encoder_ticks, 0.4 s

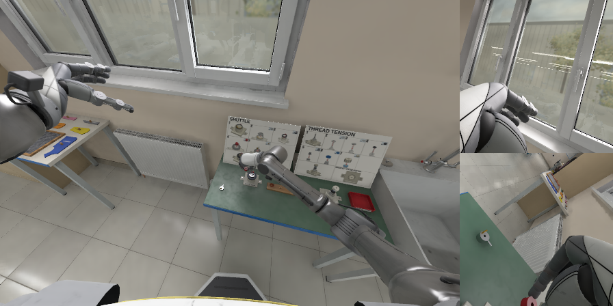R joints 31 26 -42 96 46 -53 -36, 659 -52 896, 35 2 -94, 19 98 9, 8, tips 15 31 134, 18 62 136, 7 48 72, -11 45 64. L joints -57 105 83 144 -140 60 -44, 495 306 1395, 77 -44 -47, -63 -66 -41, 104, tips 9 10 133, 25 -112 135, 6 -113 135, -11 -113 131. Torso joints 857. Base. Camera 134 5 1556, 69 4 -72, 5 -100 0
2406,2342,1567,3135,2574,1442,1639,8,15,31,134,18,62,136,7,48,72,-11,45,64,1396,3246,2997,3689,455,2731,1548,104,9,10,133,25,-112,135,6,-113,135,-11,-113,131,857,0,0,2048

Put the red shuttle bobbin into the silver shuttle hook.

2395,2366,1558,3114,2574,1449,1615,0,16,37,133,19,56,135,7,48,71,-11,45,63,1395,3246,2997,3689,455,2731,1548,104,9,10,133,25,-112,135,6,-113,135,-11,-113,131,857,0,0,2048
